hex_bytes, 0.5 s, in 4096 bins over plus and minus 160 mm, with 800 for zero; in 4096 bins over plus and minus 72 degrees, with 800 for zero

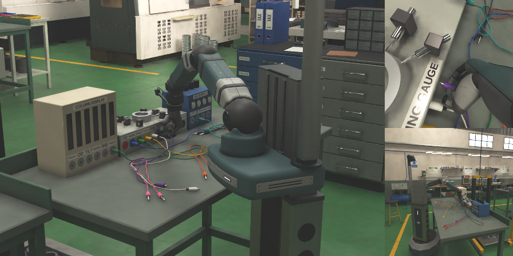R -120 741 2372, -56 81 -18, 63 56 54, 1, tips 15 36 105, 19 57 109, 7 45 62. Base. Camera 767, 0 28 96, 100 0 0

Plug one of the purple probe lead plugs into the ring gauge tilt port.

8357D97F27F879D742FFF800800800800800800800800800800800800
